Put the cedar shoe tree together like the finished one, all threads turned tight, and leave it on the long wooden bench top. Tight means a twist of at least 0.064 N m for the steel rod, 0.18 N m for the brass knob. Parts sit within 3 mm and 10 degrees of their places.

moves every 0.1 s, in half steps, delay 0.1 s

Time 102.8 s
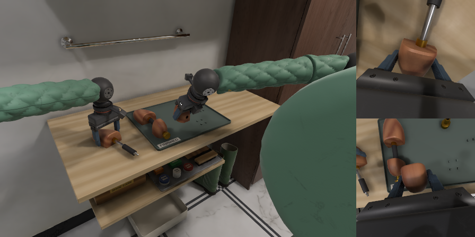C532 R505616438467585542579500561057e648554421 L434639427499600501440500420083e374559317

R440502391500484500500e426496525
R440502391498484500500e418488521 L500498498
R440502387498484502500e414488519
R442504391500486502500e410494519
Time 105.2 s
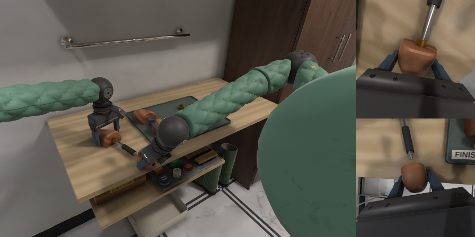C532 R476636393458585533564501577057e606559431 L433639427499600501440500420083e374558317

hold
R500496500
R498498502
R496498504
R494500504500498500500
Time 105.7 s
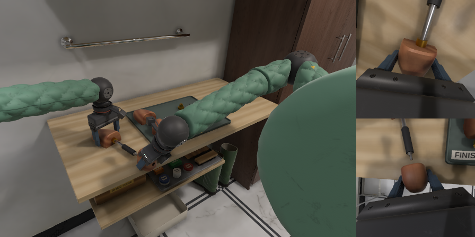C532 R475636393458585533564501577057e606559431 L433639427499600501440500420083e374558317

R494500504
R494500506
R494498506
R494498506
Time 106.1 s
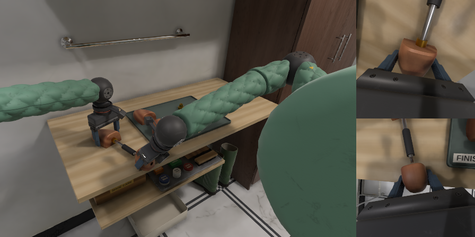C532 R474637394458585533563501578057e605559432 L433639426499600501440500420083e374558317

R494500506498500498500
R494500506
R494498504500500500500
R494496506
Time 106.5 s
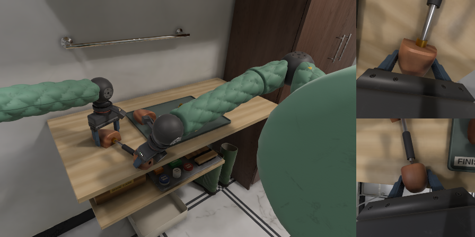C532 R472637396459585532563501578057e604560432 L433639427499600501440500420083e374558317

R494496506
R492496506
R492498506e494502502
R494498506
